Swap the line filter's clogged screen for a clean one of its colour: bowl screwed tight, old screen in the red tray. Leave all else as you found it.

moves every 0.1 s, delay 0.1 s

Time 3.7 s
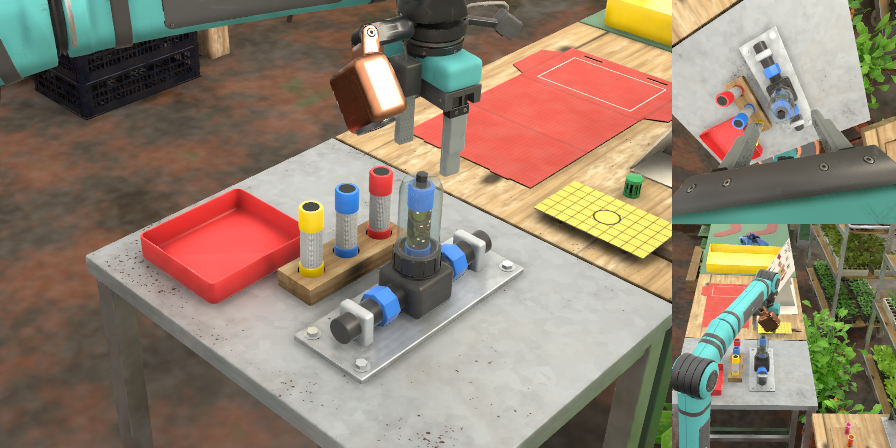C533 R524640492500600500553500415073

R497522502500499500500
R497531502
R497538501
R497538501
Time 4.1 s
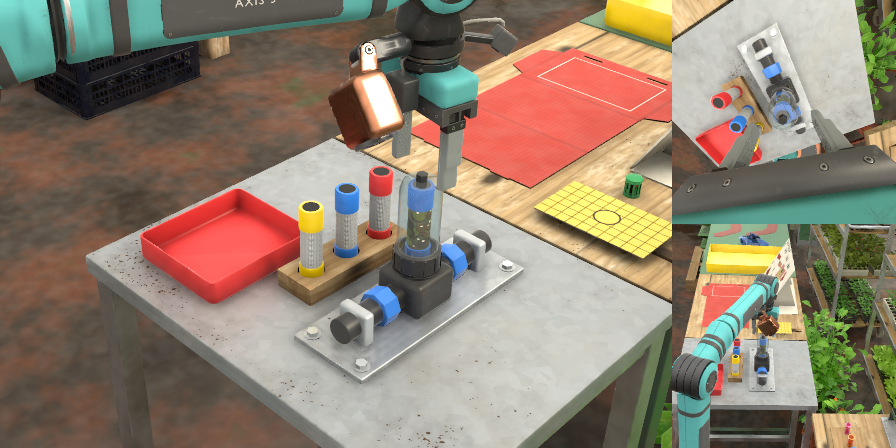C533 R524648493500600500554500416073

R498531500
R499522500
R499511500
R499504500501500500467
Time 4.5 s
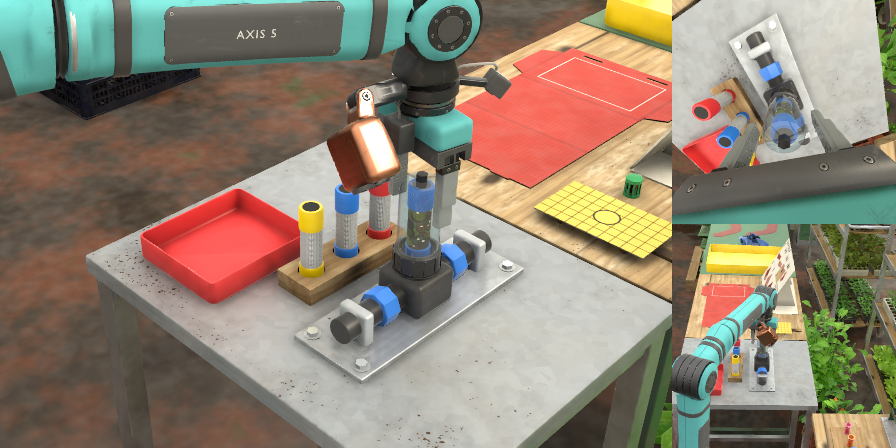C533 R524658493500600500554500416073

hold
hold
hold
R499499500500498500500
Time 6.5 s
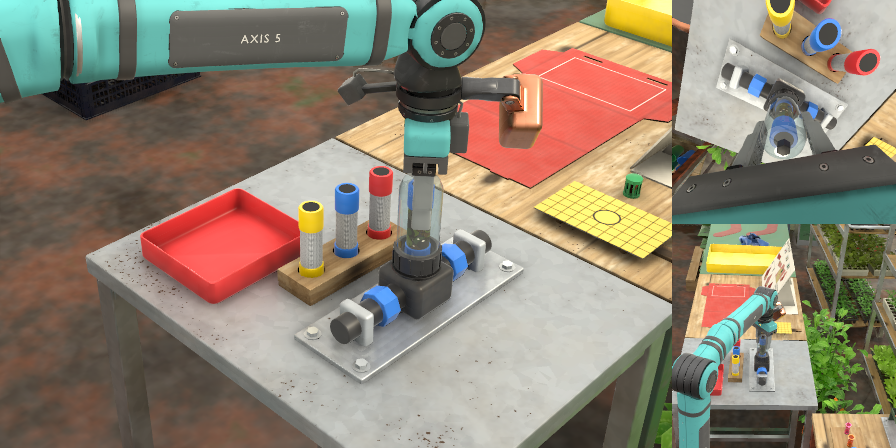C533 R524659493500600500488500599049

R496496499501433500500
R496496499501433500500
R496496499501432500500
R497496499501432500500
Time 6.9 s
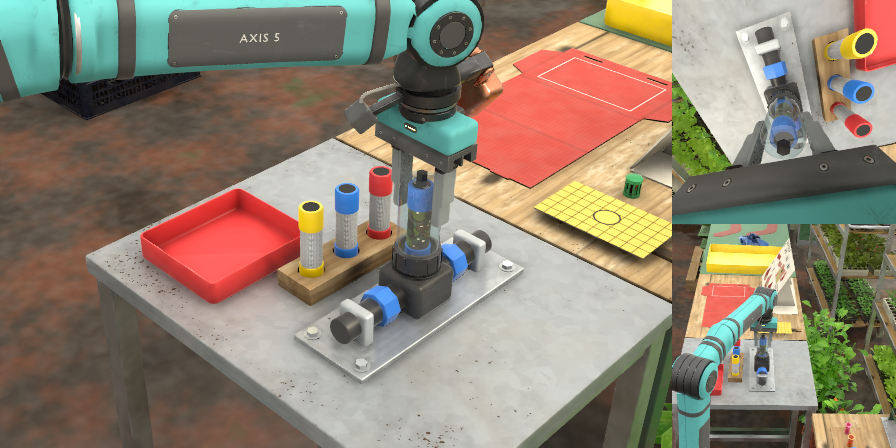C533 R524659493500600500426500568049

R497496498501432500500
R497496498501433500500
R497496498500433501500
R497496498500432501500
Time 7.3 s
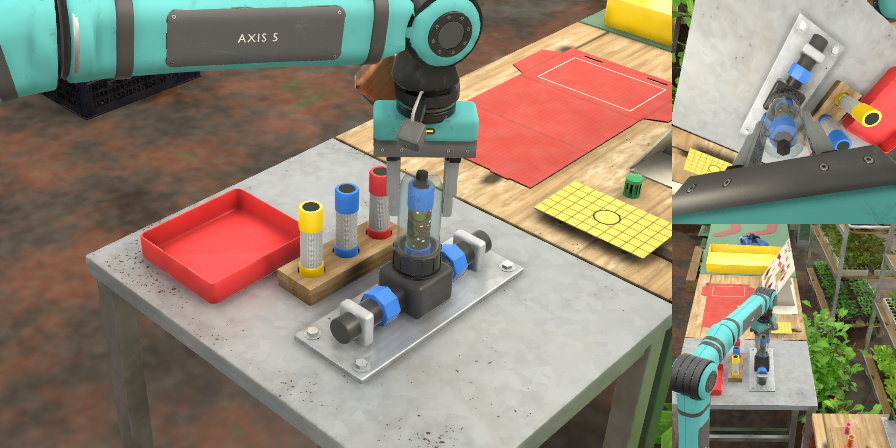C533 R524658494500600500401500483049

R498496498500432501500
R498496498500432501500
R498496498500433500500
R498496498500433500500
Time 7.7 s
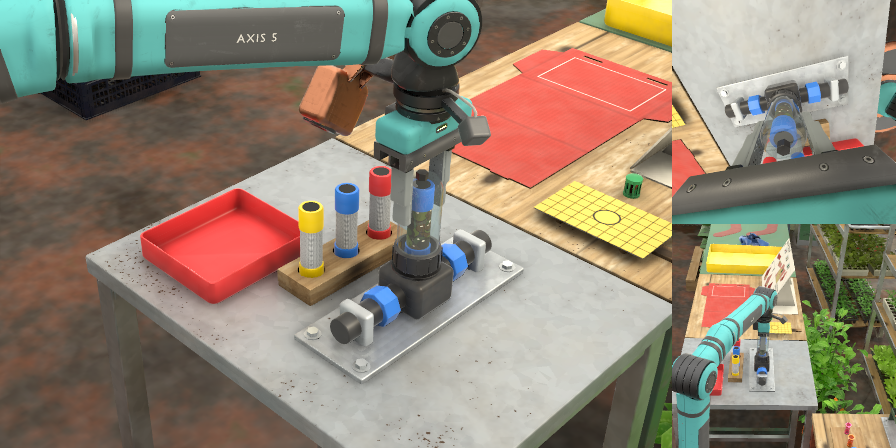C533 R524658493500600500445500417049

R498496498500438500500
R499496499500446500500
R499496499500462500500
R499496499500479500500
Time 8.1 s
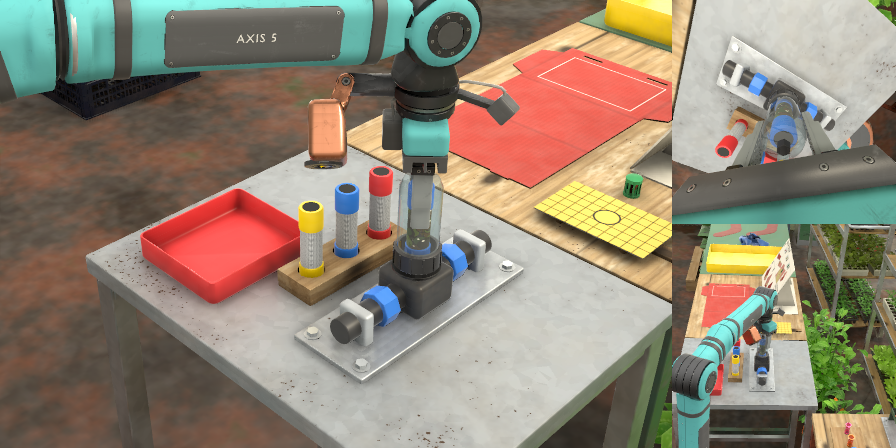C533 R524658493500600500508500400049

hold
hold
hold
R499497499500509500513
R499498499500520500500
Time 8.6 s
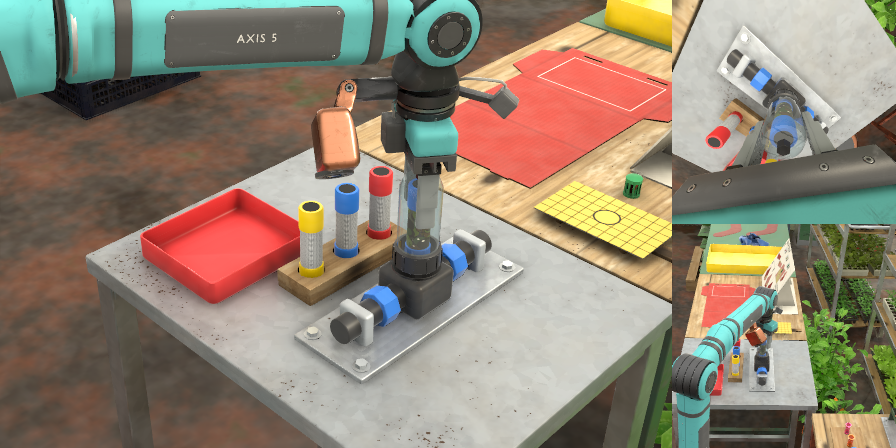C533 R524658493500600500515500401049

R499498500500538500500
R499501500500553501500
R499501501500563501500
R498500500500567500500
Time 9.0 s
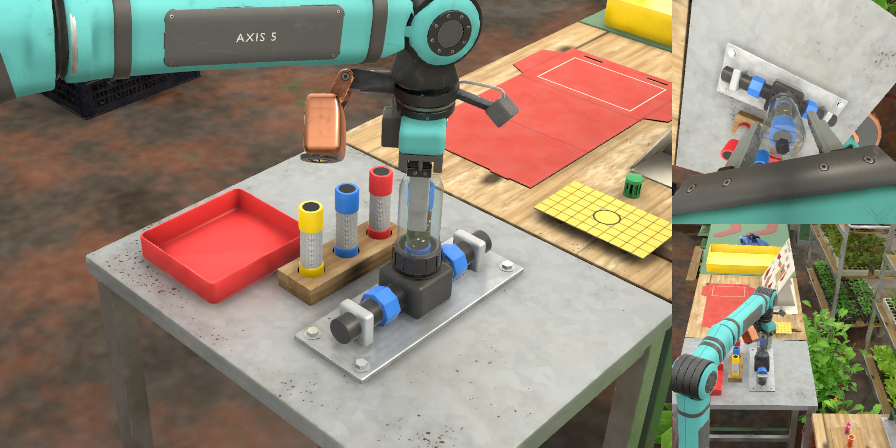C533 R524658493500600500478500402062

R498499500500568500500
R498499500500568500500
R499499500500568500500
R500499500500568500500
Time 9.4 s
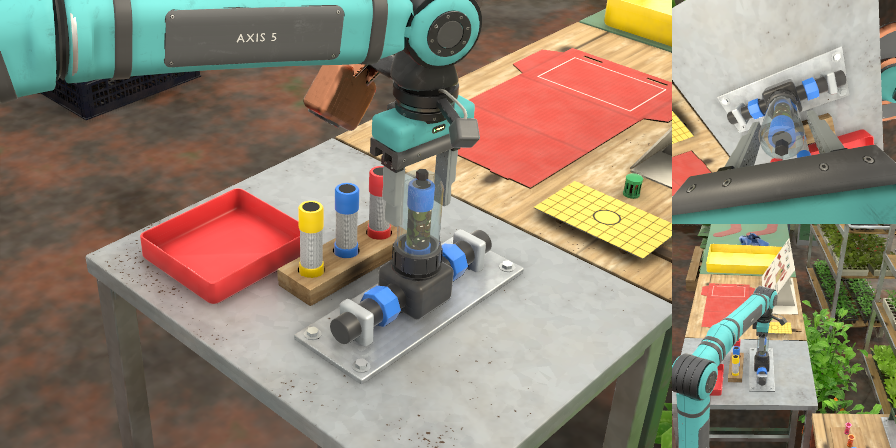C533 R523658493500600500414500448062

R499499499500568500500
R499499499500567500500
R499499499500567499500
R499499500500567499500
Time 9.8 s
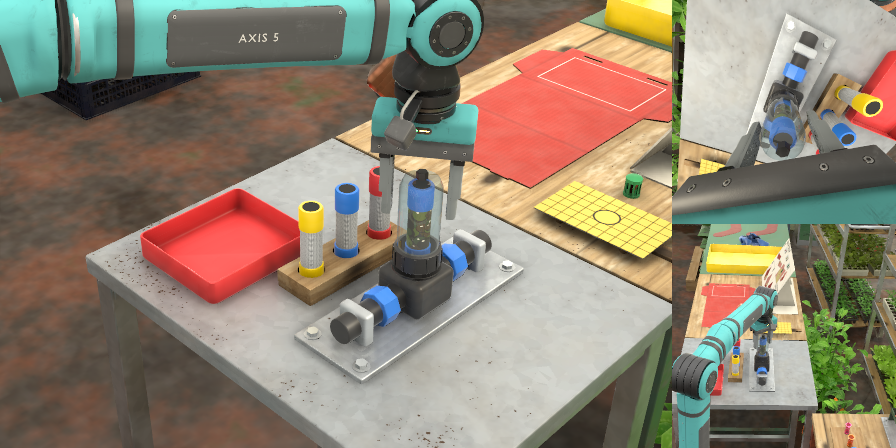C533 R523658493499600500404499527062

R499499500500568499500
R499499500500568500500
R499499500500568500500
R499498500500568500500
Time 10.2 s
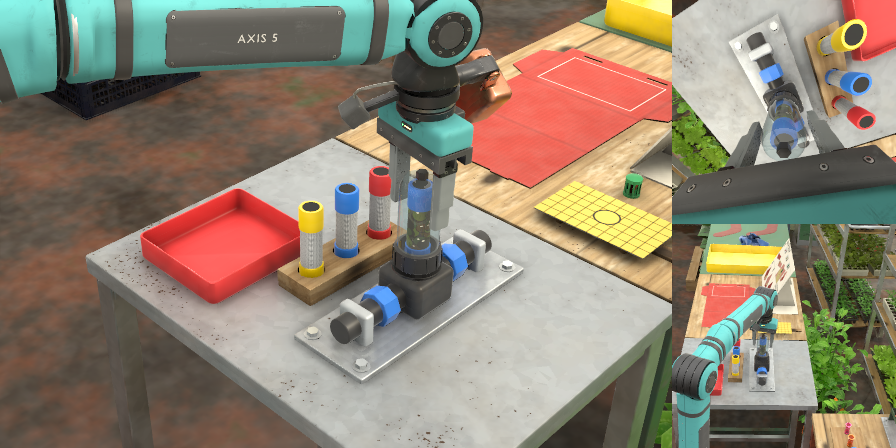C533 R524658493500600500462500593062

R498498500500568500500
R499498500500568500500
R499499500499567500500
R499499500499567500500
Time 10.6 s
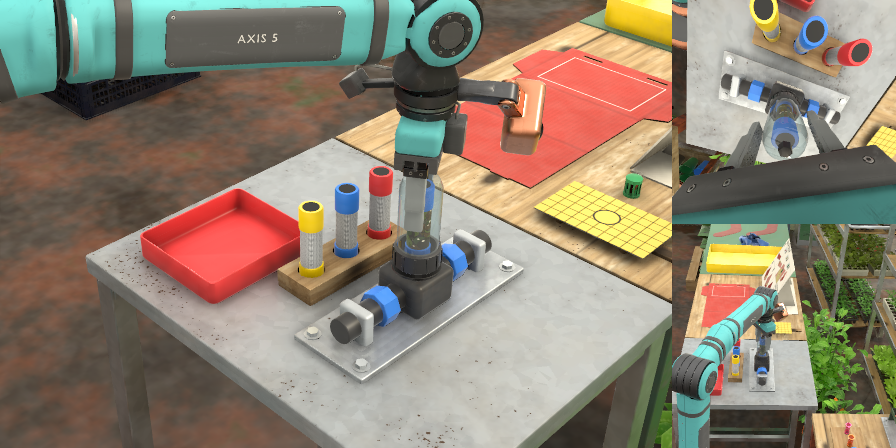C533 R523658493500600501542499591062

R499499500499567500500
R499499500500565500500
R499499500500549500500
R499499500500530500478
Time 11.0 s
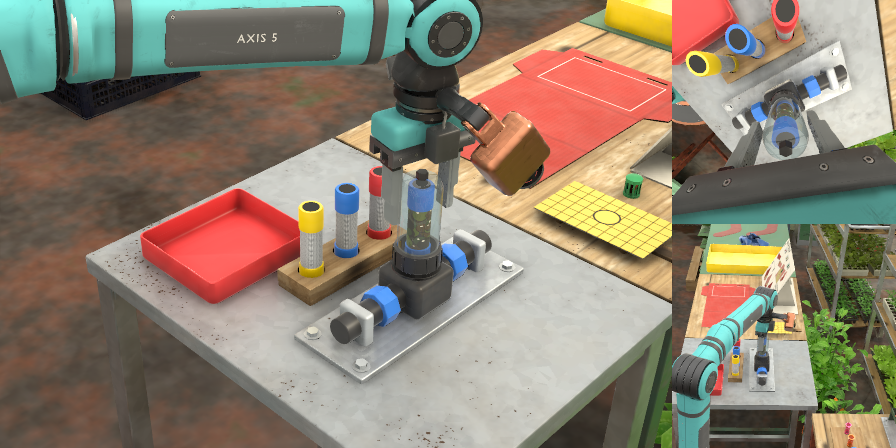C533 R523658493500600501594500534062

R499498500499510500500
R499498500499494500500
R497497499500472500500
R497496499500451500500
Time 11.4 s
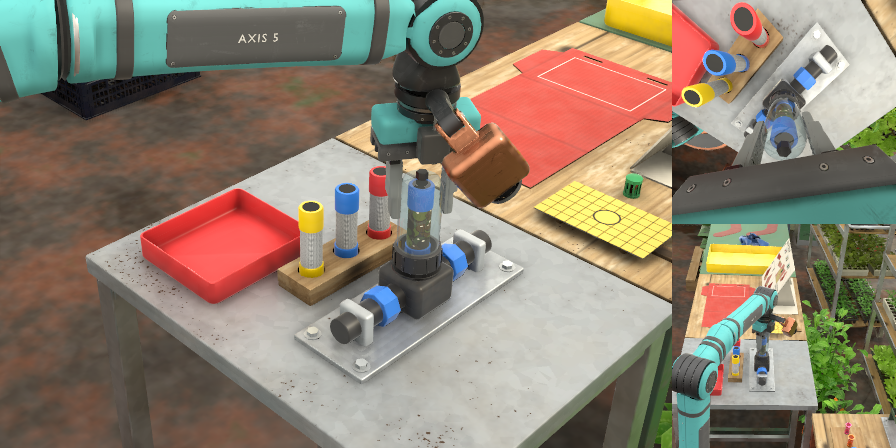C533 R524658493500600500598500520050

R497496499500437500500
R498496499500432500500
R498496499500431500500
R498496499500431500500
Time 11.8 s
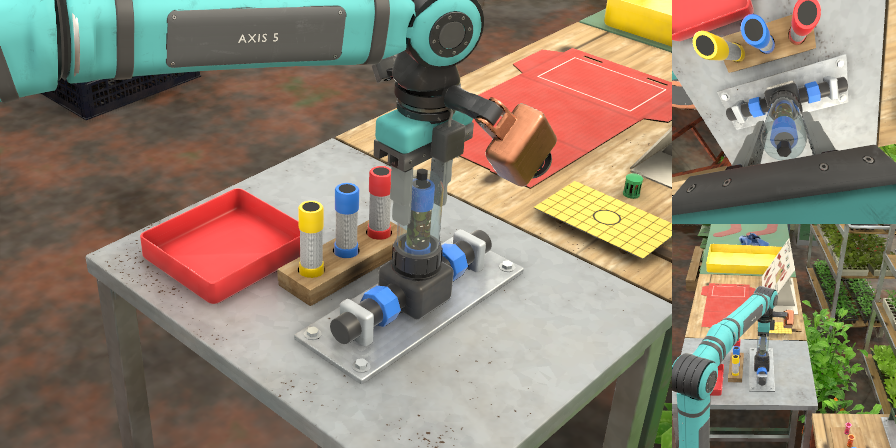C533 R524658493500600500567500574050

R498496499500431500500
R498496499500431500500
R498496500500431500500
R498496500500431500500
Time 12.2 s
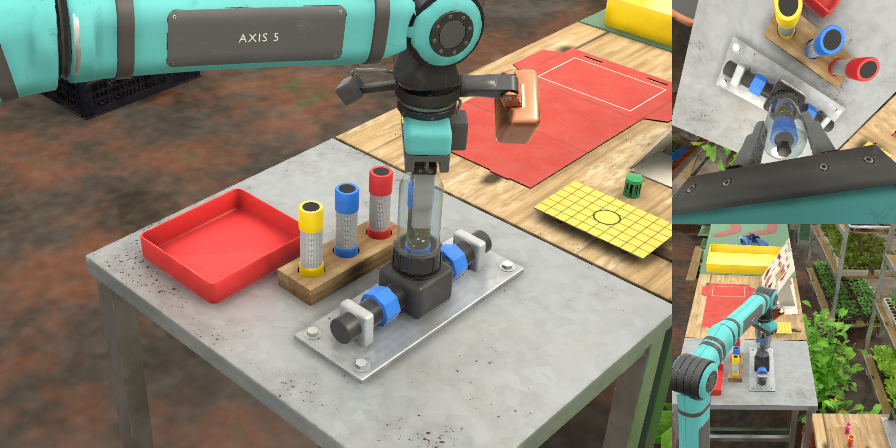C533 R524658493500600500492500600050

R498496500500431500500
R498496500501431500500
R498496500501431500500
R498496500501431500500
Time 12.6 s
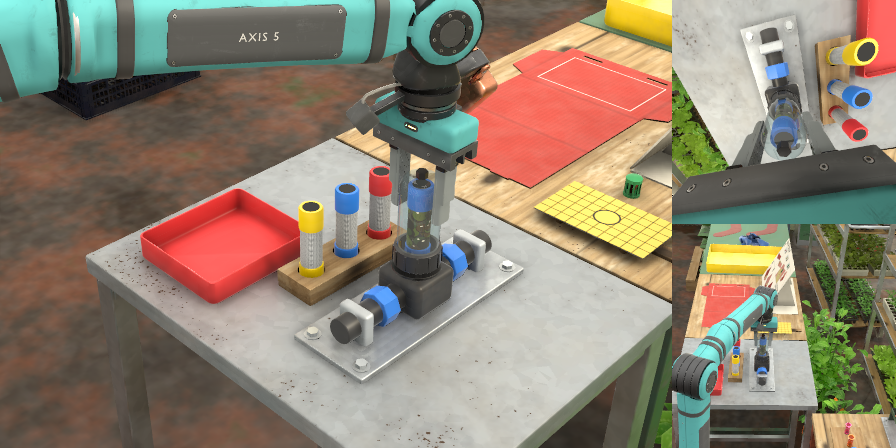C533 R524658493500600500416500554050

R497496500501431500500
R497496500501431500500
R497496500501431500500
R497496500501431500500
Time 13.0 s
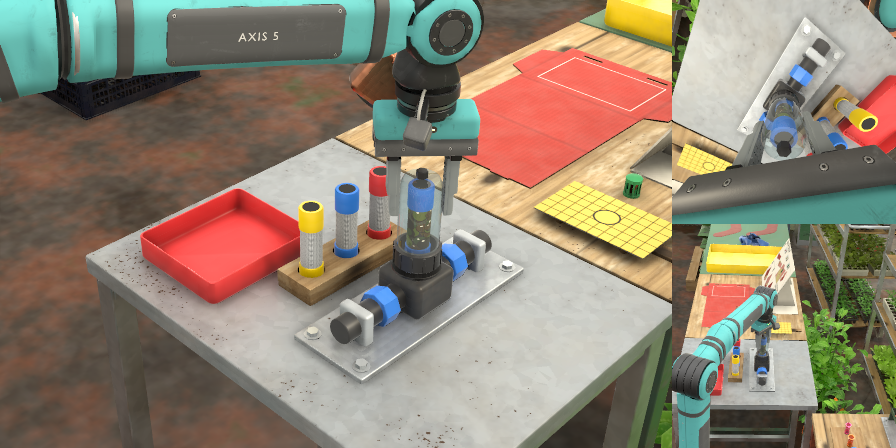C533 R524658493500600500403500477050

R497496500501431500500
R497496500501431500500
R497496500501431501500
R497496500500433501500
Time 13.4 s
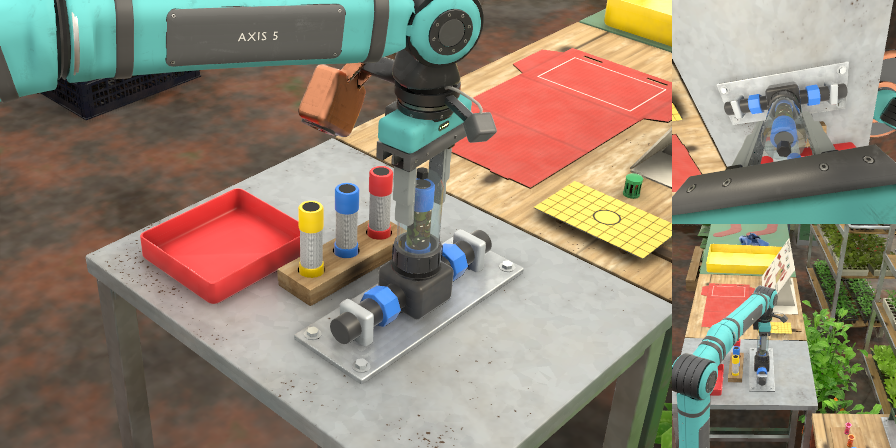C533 R524658493500600500442500419050

R497496500500445501500
R497496500500460501500
R497496500500477501500
hold
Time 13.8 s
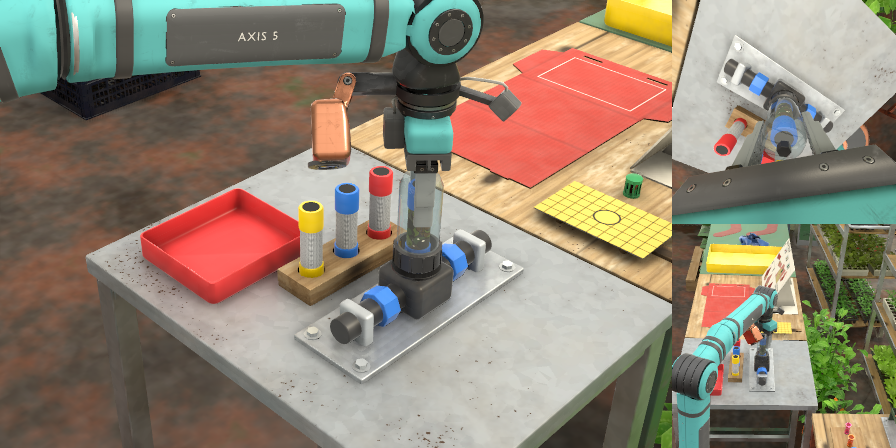C533 R524658493501600500505500400050

hold
hold
hold
R497497500500508501512
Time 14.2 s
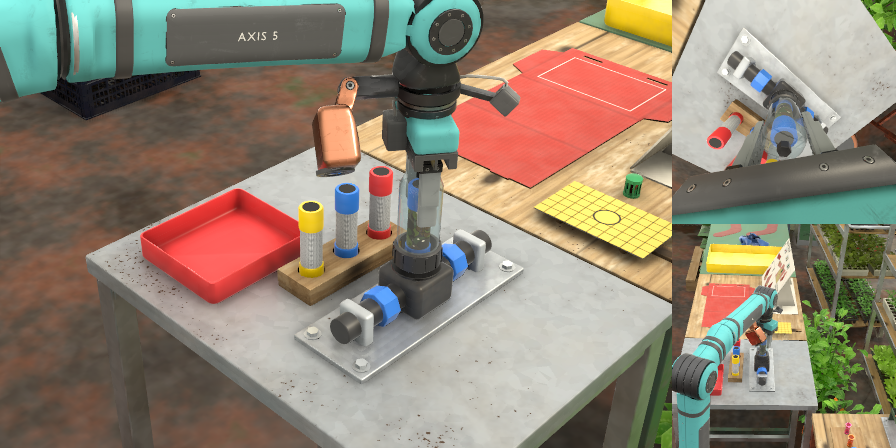C533 R524658493501600500514500401050

R497497500500519501500
R498499500500538501500
R500501500500553500500
R500501500500563500500
